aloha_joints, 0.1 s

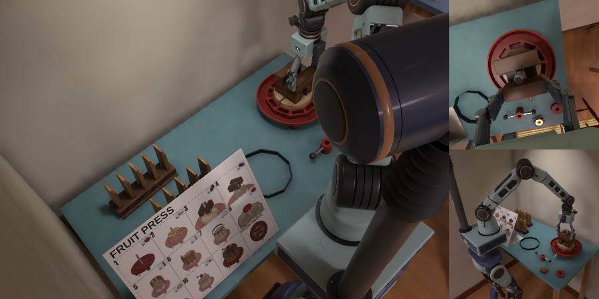R joints 49 42 16 93 -15 46 -29, 459 -327 947, 1 0 -100, 4 -100 0, 95. Torso joints 424. Base. Camera -132 437 1919, 47 -33 -82, -66 -75 -7
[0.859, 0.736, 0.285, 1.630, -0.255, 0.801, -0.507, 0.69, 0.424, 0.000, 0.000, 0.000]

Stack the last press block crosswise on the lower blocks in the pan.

[0.861, 0.734, 0.286, 1.633, -0.254, 0.797, -0.507, 0.62, 0.424, 0.000, 0.000, 0.000]
